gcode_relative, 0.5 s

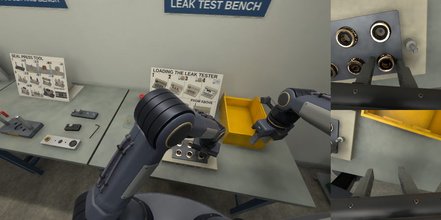R 399 -310 208, 0 0 -100, 34 -94 0, 44. L 373 -112 52, 0 0 -100, -25 -97 0, 39. Base. Camera 51 12 702, 67 12 -73, 17 -99 0

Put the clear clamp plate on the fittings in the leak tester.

T2 G91 G1 X12.0 Y23.5 Z66.0 A0.1 B0.1 C1.0 S39.2
